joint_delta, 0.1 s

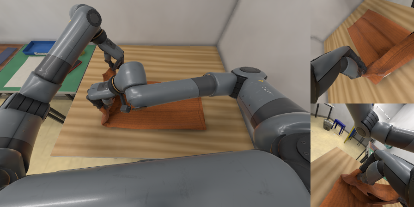R joints 59 34 -73 126 46 -46 26, 374 184 141, 4 26 -97, 16 95 26, 0, tips 16 32 124, 24 48 124, 6 48 125, -13 47 121. L joints 50 38 -30 92 78 -100 -50, 586 147 139, 4 26 -96, 13 95 27, 0, tips 14 -42 122, 23 -45 123, 6 -51 125, -13 -47 121. Torso joints 626. Base. Camera 117 -7 565, 50 -5 -86, -10 -99 0

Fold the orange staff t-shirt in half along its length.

R502498499496504502497500t505534485i499481491m500489494r500500500 L499502502499500500501501t507470484i499515492m500512494r500500500 B499500496
